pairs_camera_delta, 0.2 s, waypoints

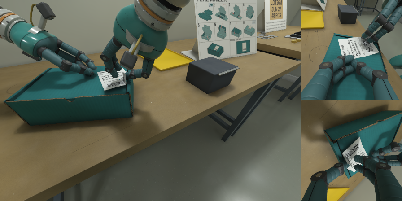R -69 -69 282, -48 36 80, -85 -40 -34, 10, tips 0 -13 144, 12 13 146, -12 13 146. L -169 -83 312, 79 45 42, 14 53 -84, 0, tips 0 7 145, 12 -4 146, -12 0 142. Base. Head 0 40. Camera 235, 0 -77 -64

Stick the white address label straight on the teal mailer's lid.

R: position x=+0 y=+1 z=+1 rotation rx=+0.9 ry=+0.0 rz=-3.4 grip=-3 thumb thumb_x=+0 thumb_y=+0 thumb_z=+0 index index_x=+0 index_y=+0 index_z=+0 middle middle_x=+0 middle_y=-1 middle_z=+0 | L: position x=+1 y=+12 z=+4 rotation rx=-0.7 ry=+0.0 rz=+0.5 thumb thumb_x=+0 thumb_y=-1 thumb_z=-1 index index_x=+0 index_y=+1 index_z=+0 middle middle_x=+0 middle_y=-5 middle_z=+4 | base forward=+0 left=+0 turn_left=+0.0 | head pan=-0.1 tilt=+0.0
